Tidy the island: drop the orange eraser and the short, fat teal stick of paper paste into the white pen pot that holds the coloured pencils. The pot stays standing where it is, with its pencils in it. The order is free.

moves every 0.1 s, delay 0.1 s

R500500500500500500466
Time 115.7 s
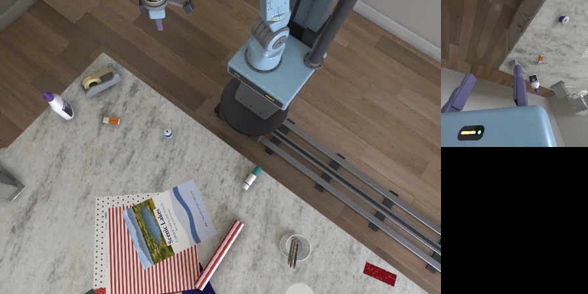C575 R460697396495600494515495401072e539650426

R496505496501493502500
R490513490502481505500
R483521483504469509500
R478527479507461512500
R475530476509456513500
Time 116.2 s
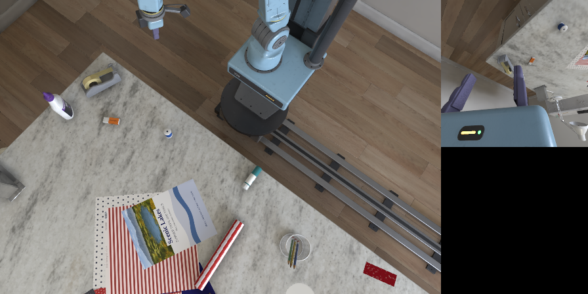C575 R454703391488599496547502412070e536650424

R474531475511454514500
R474531474514453514500
R474531474516454514500
R474531474518455513500
R474531474520455513500
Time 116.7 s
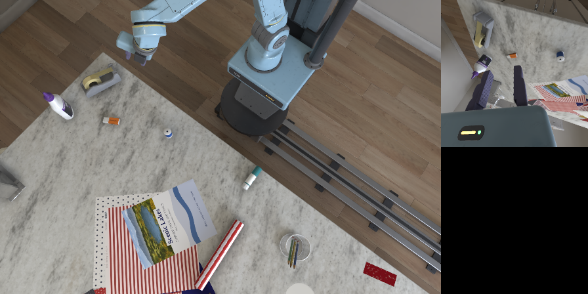C575 R440720377466594500592534481038e528653416

R474531475522456513500
R474531475524458512500
R474531474527459511500
R474531473529459511500
R474530475530461510500
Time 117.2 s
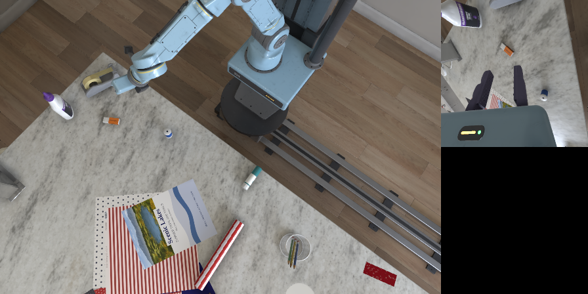C575 R426737363445583505564539567038e517659405

R476528476530464509500
R479525478527470508500
R484519483522477506500
R490511490514486504500
R496505496505494502500
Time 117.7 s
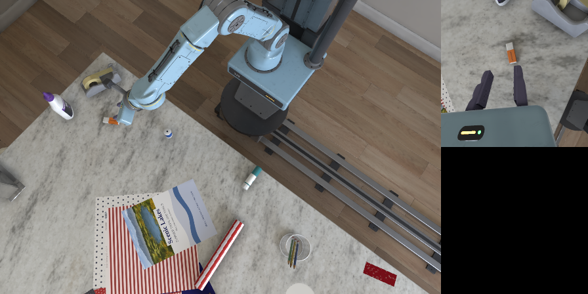C575 R415750353431572508513502599038e508670390

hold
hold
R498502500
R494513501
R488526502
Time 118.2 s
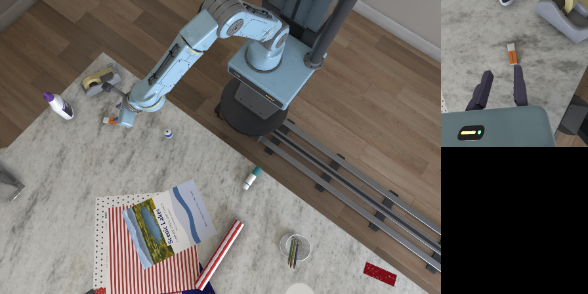C575 R414752352430571507510500599038e507671388

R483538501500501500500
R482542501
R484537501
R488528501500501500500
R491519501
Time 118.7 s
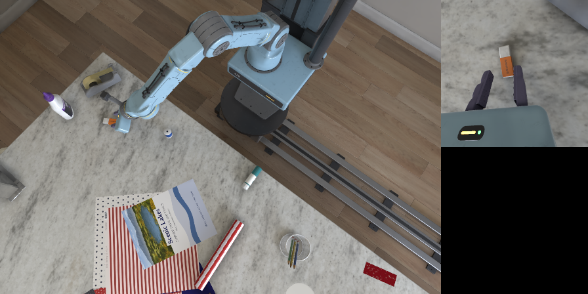C575 R406771353430571508511500599038e498683380

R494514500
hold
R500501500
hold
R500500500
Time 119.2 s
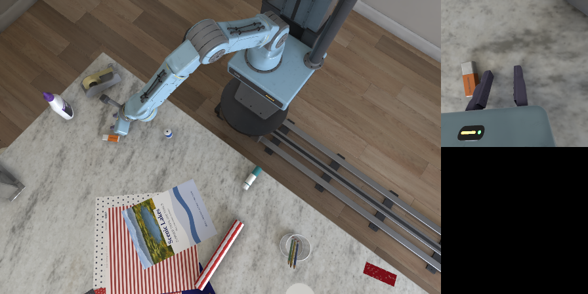C575 R404775353430571508512500599038e495687377

R500498500
R500484500
R501470497
R508464483
R514470467500499500500
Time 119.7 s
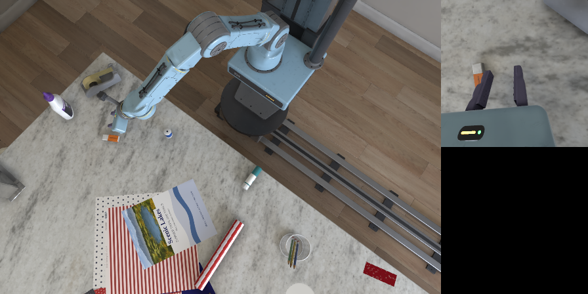C575 R404767352430571508512500599038e496684380

R513494459
R507517461
R498530475
R492529492
R490522502
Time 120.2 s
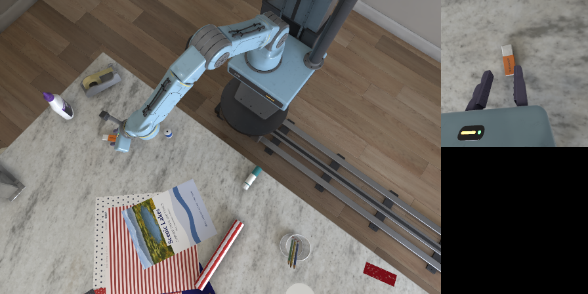C575 R408770335430571508511500599038e498688374

R493515501500499500500
R497508501
hold
hold
hold
R500500500500500500462
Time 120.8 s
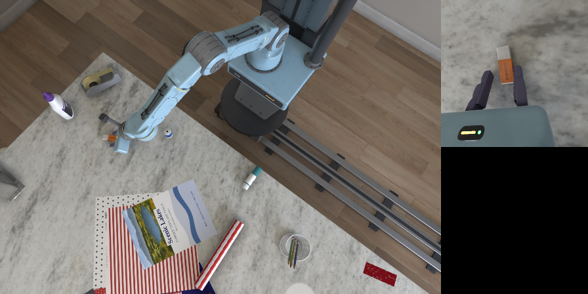C575 R405776335430571507510500599038e495693372

hold
hold
hold
hold
hold
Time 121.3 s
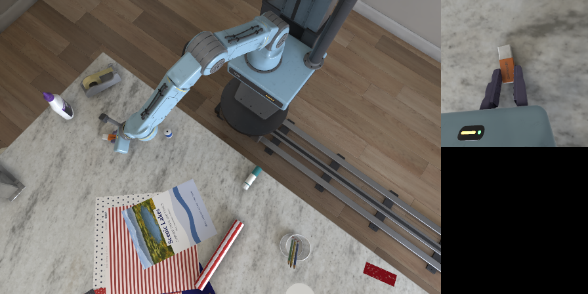C575 R405775335430571507510500599021e495693372

R500491500
R500476500
R507462496498500501500
R520456488495500500500
R536460480493500500500
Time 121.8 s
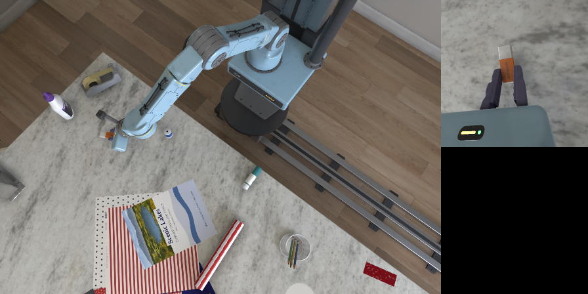C575 R406766335429571506510501599021e497688375

R547470474491499500500
R554481470489499500500
R556487469488499499500
R557490469486499498500
R558492468485499497500
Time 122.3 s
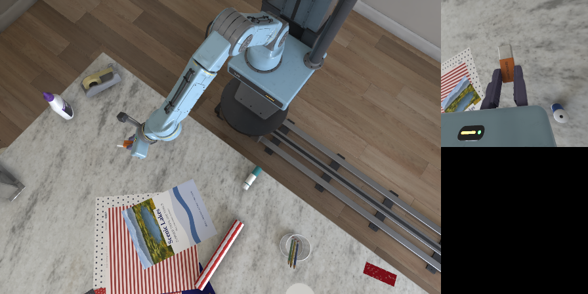C575 R431752321430571492509519598021e514674377

R558494468484499495500
R559494467483498494500
R558494468482498492500
R558494468482499490500
R559494467481499488500
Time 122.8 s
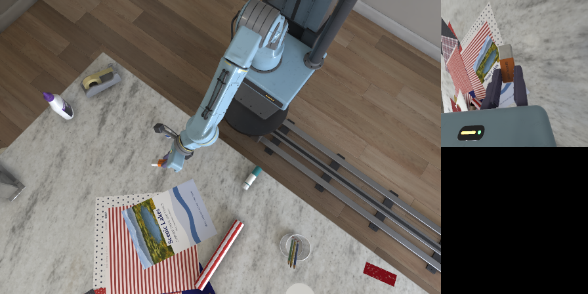C575 R463748303437571469510547588021e530667378

R559494467482498486500
R561493468482498483500
R560493468483498480500
R561494468485497477500
R560494468487497474500
